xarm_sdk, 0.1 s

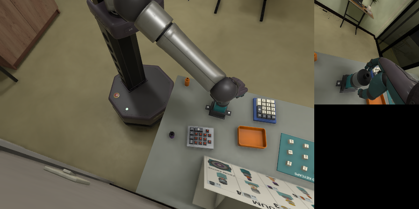R 623 105 156, 0 0 -100, -15 99 0, 63, tips 15 8 124, 24 86 125, 6 86 125, -10 40 66, -21 39 59. Base. Camera 803 -312 891, -39 21 -89, 60 80 -7
arm.set_servo_cartesian([623.5, 105.4, 156.1, -180.0, 0.2, -171.6])
arm.set_gripper_position(560)
arm.move_thumb(14.9, 7.8, 124.2)
arm.move_index(23.7, 85.7, 125.0)
arm.move_middle(6.4, 86.3, 125.3)
arm.move_ring(-9.5, 40.1, 65.6)
arm.move_little(-20.9, 39.4, 59.1)
base.move(0.0, 0.0, 0.0)

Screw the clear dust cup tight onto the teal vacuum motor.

arm.set_servo_cartesian([620.4, 104.8, 153.3, -180.1, -0.9, -136.1])
arm.set_gripper_position(563)
arm.move_thumb(14.9, 7.9, 124.3)
arm.move_index(23.7, 85.8, 125.0)
arm.move_middle(6.4, 86.1, 125.3)
arm.move_ring(-9.6, 40.2, 65.2)
arm.move_little(-21.6, 39.5, 58.7)
base.move(0.0, -0.1, 0.0)
